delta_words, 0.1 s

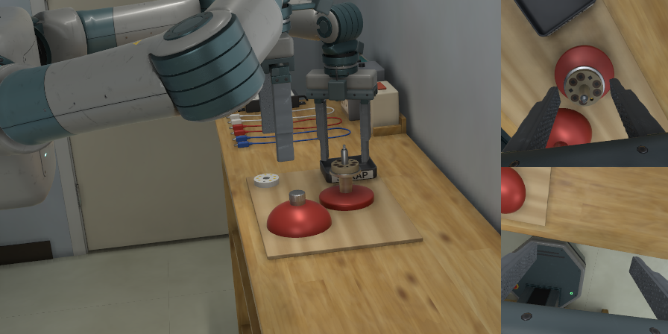R 8 403 1211, 0 100 0, 14 0 -99, 128. L 140 558 1546, 0 100 0, 95 0 -32, 69. Camera 1423, -3 35 94, 100 8 0

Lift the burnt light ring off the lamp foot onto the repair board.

R up 1 tipaway 0 L down 15 tipaway 0
